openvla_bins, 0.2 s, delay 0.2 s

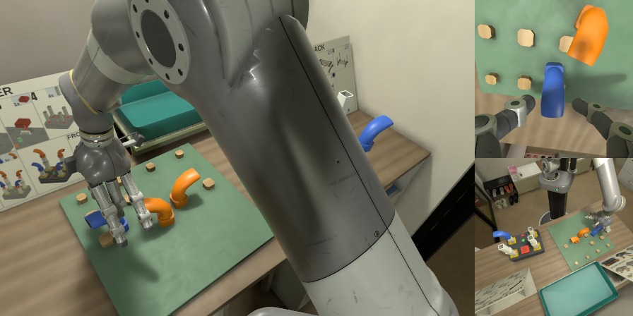R -300 101 699, -17 78 60, 71 52 -47, 53, tips 0 -39 175, 30 125 157, 0 37 178, -30 124 157. Camera 706, 8 -72 -69

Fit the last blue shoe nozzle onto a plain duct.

127 136 136 128 128 128 89 128 128 128 128 128 128 128 128 128 128 128 128
